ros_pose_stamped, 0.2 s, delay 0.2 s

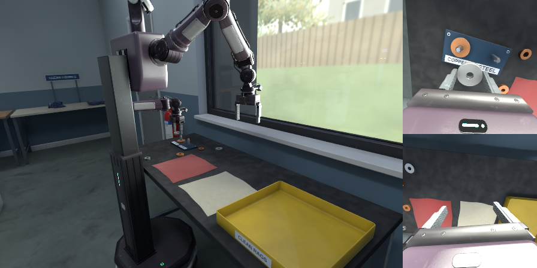R 327 -480 277, 0 0 -100, 0 -100 0, 110. L 334 110 104, 0 1 -100, 0 -100 -1, 59. Base. Camera -572 -1106 526, 65 70 -28, 72 -69 -5
right_pose: {position: {x: 0.3268, y: -0.4801, z: 0.2769}, orientation: {x: -1.000, y: 0.000, z: 0.002, w: 0.001}}
right_gripper: {position: 0.1100}
left_pose: {position: {x: 0.3337, y: 0.1099, z: 0.1042}, orientation: {x: -1.000, y: -0.001, z: 0.001, w: 0.003}}
left_gripper: {position: 0.0593}
base: {forward: 0.0000, left: 0.0000, turn_left: 0.000}

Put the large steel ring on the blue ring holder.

right_pose: {position: {x: 0.3264, y: -0.4803, z: 0.2770}, orientation: {x: -1.000, y: 0.000, z: 0.002, w: 0.001}}
left_pose: {position: {x: 0.3692, y: 0.0794, z: 0.1045}, orientation: {x: -1.000, y: -0.001, z: -0.002, w: 0.000}}
left_gripper: {position: 0.0460}
